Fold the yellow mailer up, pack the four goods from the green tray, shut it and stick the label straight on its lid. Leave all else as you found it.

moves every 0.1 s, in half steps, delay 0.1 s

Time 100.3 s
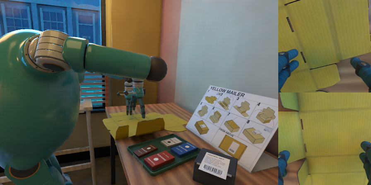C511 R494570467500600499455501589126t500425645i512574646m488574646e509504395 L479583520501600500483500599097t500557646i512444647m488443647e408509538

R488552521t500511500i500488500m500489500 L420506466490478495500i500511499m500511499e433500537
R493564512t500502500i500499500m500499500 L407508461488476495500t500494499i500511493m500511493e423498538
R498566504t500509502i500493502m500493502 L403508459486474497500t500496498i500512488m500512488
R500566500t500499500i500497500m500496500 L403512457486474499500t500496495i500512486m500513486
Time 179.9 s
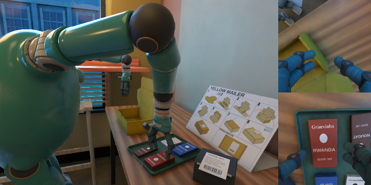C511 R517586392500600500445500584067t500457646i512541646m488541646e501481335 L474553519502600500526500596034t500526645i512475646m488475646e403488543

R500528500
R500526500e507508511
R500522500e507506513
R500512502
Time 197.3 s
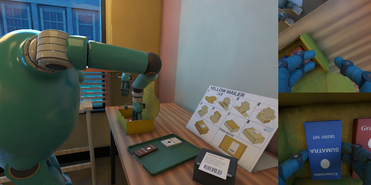C511 R494593472500600500466500594057t500462646i512536647m488537647e506500407 L474553519502600500526500596034t500526645i512475646m488475646e403488544

Rt500494500i500507500m500507500
Rt500496500i500507500m500507500
Ri500507500m500506500
Rt500498500m500505500
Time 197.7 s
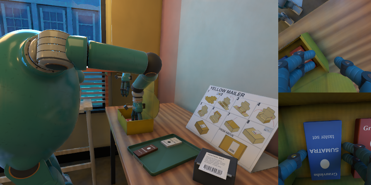C511 R494593472500600500466500594066t500458646i512541646m488541647e506500407 L474553519502600499526500596034t500526645i512475646m488475646e403488544

R500494500
R500456500
R500414500i500499500m500499500
R500394496500502500500i500497500m500497500e507434482
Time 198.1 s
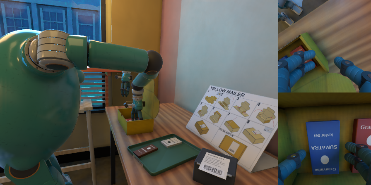C511 R494587472500600500466500594072t500456646i512545646m488545647e506498407 L474553519502600500526500596034t500526645i512475646m488475646e403488544

R501400486498504500500t500501500e508434477
R509422459498510500500e513446453
R515452427500520502500e519462427
R521472411500528502500e518470413
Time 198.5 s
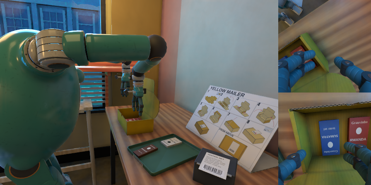C511 R496567464500600500474500596069t500457646i512543646m488542647e510483395 L474553519502600499526500596034t500526645i512475646m488475646e403488543

R521490409500534502500
R516500415500536500500
R516500423500536500500
R515500427498536500500
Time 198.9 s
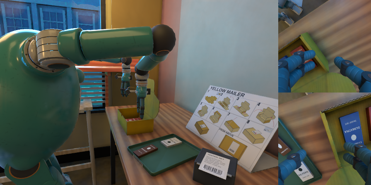C511 R499566447500600500496500600068t500457646i512543646m488542647e512480381 L474553519502600499526500596034t500526645i512475646m488475646e403488543

R517502429498536500500
R522504425500534502500
R532508424500530502500e489490425
R549516435500510500500e488494443
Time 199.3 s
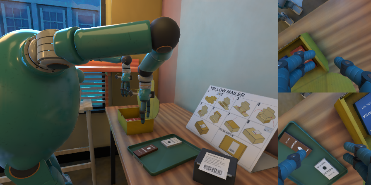C511 R504566429500600500524500597068t500457646i512543646m488542647e510478361 L474553519502600499526500596034t500526645i512475646m488475646e403488543

R563524455498486500500
R564524477498470500500
R554526496500464500500
R548522507500464500500
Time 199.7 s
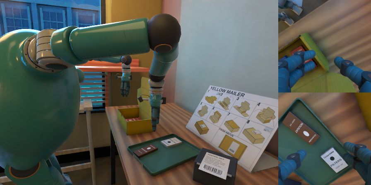C511 R516571423499600499511501599068t500457646i512543646m488542647e509480357 L474553519502600500526500596034t500526645i512475646m488475646e403488543

R543518509500464498500
R541518509500464498500
R543520509500462500500
R543520509500462500500
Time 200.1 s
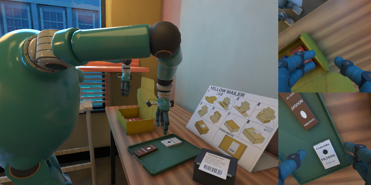C511 R527576425500600500480500598068t500457646i512543646m488542647e511484361 L474553519502600500526500596034t500526645i512475646m488475646e403488543

R543520509500464500500
R543518509500464498500
R539518509500466498500e504512524
R526512506500478500500
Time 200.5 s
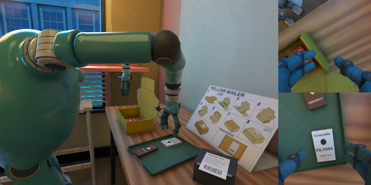C511 R535580427500600500458500591068t500457646i512543646m488542647e512487364 L474553519502600500526500596034t500526645i512475646m488475646e403488543

hold
hold
hold
hold
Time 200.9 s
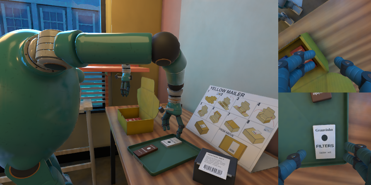C511 R537581427499600500452500588068t500457646i512543646m488542647e512488366 L474553519502600500526500596034t500526645i512475646m488475646e403488543

R500518498
R500534498
R500542498
R502536498
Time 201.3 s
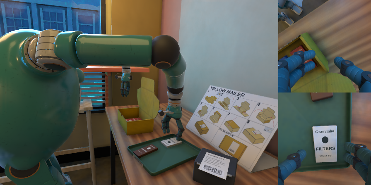C511 R537586427499600500452500588068t500457646i512543646m488542647e512492367 L474553519502600500526500596034t500526645i512475646m488475646e403488543

R502530498500500498500
R500522500
R498520500
R500518500
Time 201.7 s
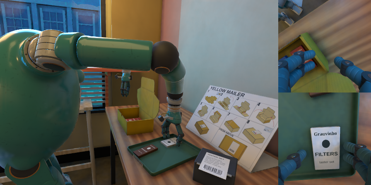C511 R537592427500600500452500588068t500457646i512543646m488542647e512495368 L474553519502600500526500596034t500526645i512475646m488475646e403488543

hold
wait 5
R500502498i500499501
hold
hold
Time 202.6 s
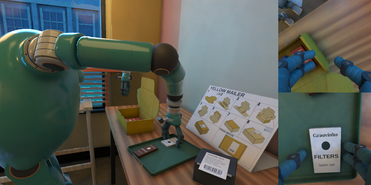C511 R537593427500600500452500588068t500457646i512543647m488542647e512496368 L474553519502600500526500596034t500526645i512475646m488475646e403488543

hold
Rt500505500i500495500m500495500
hold
Rt500505500m500495500
Rt500505500i500495500m500495500
Rt500505500i500495500m500495500
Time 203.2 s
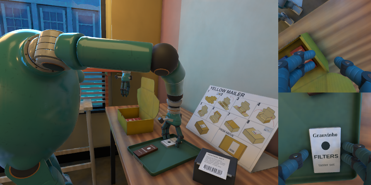C511 R537593427500600500452500588060t500462646i512540647m488538647e512496368 L474553519502600499526500596034t500526645i512475646m488475646e403488543

Rt500505500i500495500m500495500
Rt500505500i500495500m500495500
Rt500501500i500495500m500499500
Ri500495500m500501500
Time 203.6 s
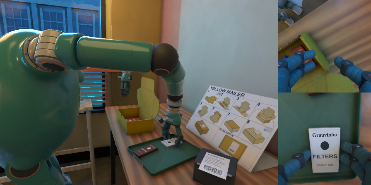C511 R537593427500600500452500588052t500466646i512537647m488534647e512496368 L474553519502600500526500596034t500526645i512475646m488475646e403488543

Ri500495500
Ri500495500
Rt500504499i500498500m500497500
Rt500509498i500495499m500494499
Rt500513497i500492498m500491498
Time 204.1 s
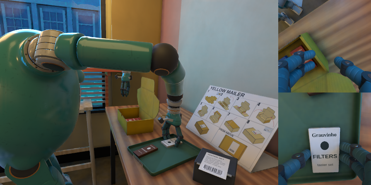C511 R537593427500600500452500588051t500466646i512535647m488534647e512496368 L474553519502600500526500596034t500526645i512475646m488475646e403488543

Ri500491498
Ri500490499m500491499
Ri500491499m500491499
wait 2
R498466500500502500500
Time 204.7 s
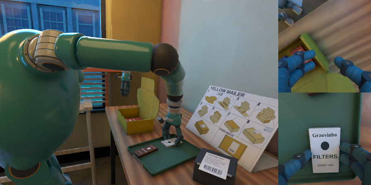C511 R537593427500600500452500588048t500468645i512534646m488533646e512496368 L474553519502600500526500596034t500526645i512475646m488475646e403488543

R492434499500506500500
R478428498500518500500e498450478
R463448491498530500500e497458480
R457464491500536500500e496470478
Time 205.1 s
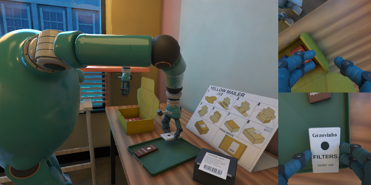C511 R535583426500600500458500591048t500468645i512534646m488533647e512489365 L474553519502600500526500596034t500526645i512475646m488475646e403488543

R455474491500538502500e494478477
R454476493500538502500e493480481
R454480493500538500500e495482484
R454480493500538500500
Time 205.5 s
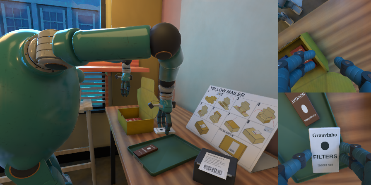C511 R525576424500600499484501599048t500468645i512534646m488533647e511483360 L474553519502600500526500596034t500526645i512475646m488475646e403487543

R452478493500538500500
R450474496500538500500
R446474504500536502500
R438474530500526502500
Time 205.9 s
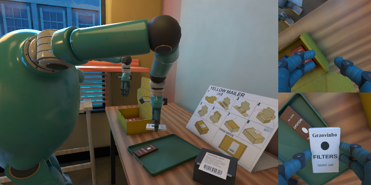C511 R515571423501600499513501599048t500468645i512534646m488533647e510480357 L474553519502600500526500596034t500526645i512475646m488475646e403488543

R436476553
R451484571500490500500e511496569
R468492578500472500500e510500577
R480498577500462502500e506506577
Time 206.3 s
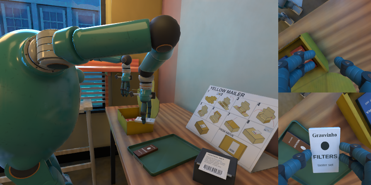C511 R503566433500600499521501598048t500468645i512534646m488533647e511478365 L474553519502600500526500596034t500526645i512475646m488475646e403488543

R482500575500462502500
R482500583502462500500
R479502591502464500500
R477500599500468500500
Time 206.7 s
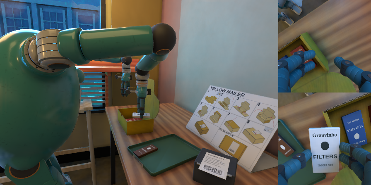C511 R498566452500600499489500599048t500468645i512534646m488533647e511481387 L474553519502600500526500596034t500526645i512475646m488475646e403488543

R474500602500476498500
R470502604500482498500e473512600
R470504604500486500500e465512600
R471510600502488500500e459520593
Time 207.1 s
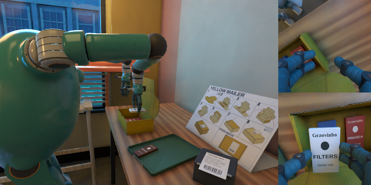C511 R493566472500600499474501597048t500468645i512534646m488533647e507484403 L474553519502600500526500596034t500526645i512475646m488475646e403488543

R473524590502490500500e458530581
R484552559e468542558
R492576525502496500500e480550531
R500582506502498498500e487550515
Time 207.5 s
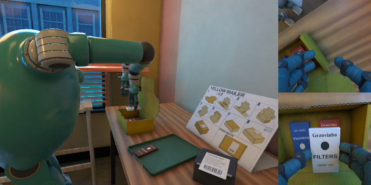C511 R487572490499600499467501594048t500468645i512534646m488533647e499490421 L474553519502600499526500596034t500526645i512475646m488475646e403488543

R502574500e489546509
R500558498e494536506
R500534500
R500514500
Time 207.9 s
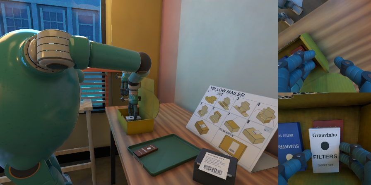C511 R487588491500600499466501594048t500468645i512534646m488533647e496501423 L474553519502600499526500596034t500526645i512475646m488475646e403488543

R500506500
hold
hold
Rt500508498i500494499m500493499
Rt500503500i500498500m500498500
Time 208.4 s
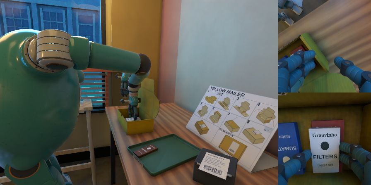C511 R487589491500600500466500594049t500468645i512533646m488533646e496501423 L474553519502600500526500596034t500526645i512475646m488475646e403488543

Rt500499500i500501500m500501500
Rt500498500i500503500m500503500
Rt500497500i500504500m500504500
Rt500497500i500505500m500505500
hold
Ri500504501m500504501
R500496500i500504501m500504501
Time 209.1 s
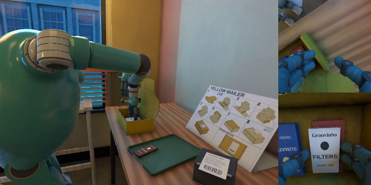C511 R487589491500600500466500594057t500463646i512537646m488537646e496501423 L474553519502600500526500596034t500526645i512475646m488475646e403488543

R500458500i500504501
R500416498t500498500i500501500m500501500
R503396486500502500500i500498500m500499500
R506408466498504500500m500498500e525436464
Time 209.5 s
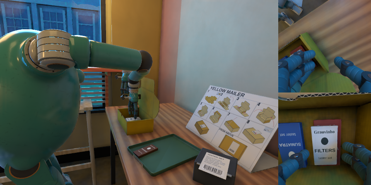C511 R488580491500600500466500594061t500462646i512540647m488540647e498496422 L474553519502600500526500596034t500526645i512475646m488475646e403488543

R517440437498508500500e532448442
R526472414500510502500e540464421
R531492400500512502500
R530498396498514502500
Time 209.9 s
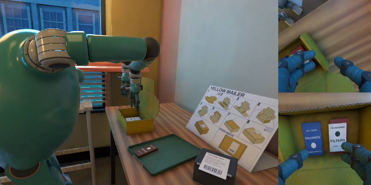C511 R491566479500600500471500596060t500461646i512539647m488538647e505485409 L474553519502600499526500596034t500526645i512475646m488475646e403488543

R528498398498518500500
R527498400500524500500
R525500406500530500500e511482411
R520500413498534502500
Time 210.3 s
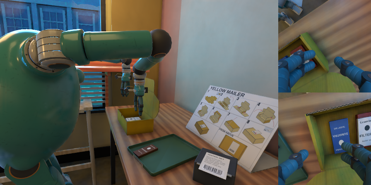C511 R497566457500600500484500599060t500461646i512538647m488538647e511482388 L474553519502600499526500596034t500526645i512475646m488475646e403488544

R516500421498536502500
R516502425500536500500
R518502423500536500500
R516506417500530500500
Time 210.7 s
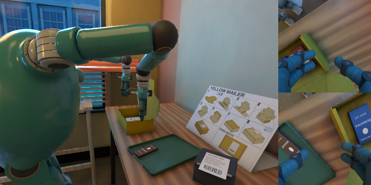C511 R501566439500600500510500599060t500461646i512538647m488538647e512479371 L474553519502600499526500596034t500526645i512475646m488475646e403488543

R514514415498508500500
R512520421498486500500
R506522440500474500500
R505520460500466500500e490498469
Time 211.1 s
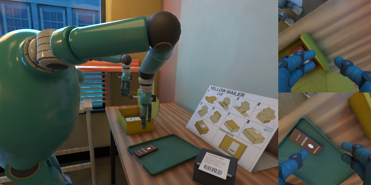C511 R504568421500600499518501598060t500461646i512538647m488538647e509478354 L474553519502600499526500596034t500526645i512475646m488475646e403488543

R502518474498462500500e495498484
R501516480498462500500e497500488
R499518482500464500500
R499516484500464500500
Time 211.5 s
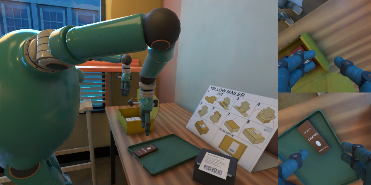C511 R504572414500600499492501600060t500461646i512538647m488538647e507479349 L474553519502600499526500596034t500526645i512475646m488475646e403488543

R499516484500464500500
R499516484500464500500
R499516484500464500500
R501516484498462500500
